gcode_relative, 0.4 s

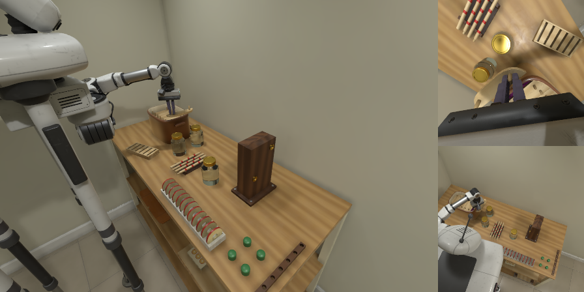R 653 143 1036, 0 0 -100, -74 67 0, 9. Base. Camera 73 -778 1456, 61 60 -53, 68 -73 -4

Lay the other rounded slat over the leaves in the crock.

G91 G1 X15.6 Y70.1 Z-17.9 A-0.3 B0.1 C4.2 S0.0
